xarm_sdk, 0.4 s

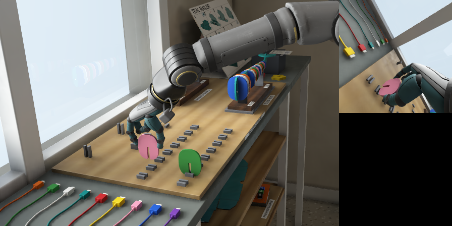R 607 231 81, 0 -26 -97, 100 1 0, 28, tips 13 12 104, 14 68 105, 5 37 53. Base. Camera 167 987 457, 43 -84 -34, -90 -43 -6
arm.set_servo_cartesian([606.9, 230.5, 81.5, 179.9, 14.9, 90.4])
arm.set_gripper_position(292)
arm.move_thumb(13.0, 12.3, 104.4)
arm.move_index(13.5, 67.6, 105.1)
arm.move_middle(5.3, 37.4, 53.1)
base.move(0.0, 0.0, 0.0)

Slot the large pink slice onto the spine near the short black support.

arm.set_servo_cartesian([588.5, 116.7, 112.6, 180.0, 15.0, 90.3])
arm.set_gripper_position(132)
arm.move_thumb(14.2, 31.1, 101.3)
arm.move_index(14.9, 48.9, 102.0)
arm.move_middle(5.3, 37.8, 52.3)
base.move(-0.1, -0.1, 0.0)
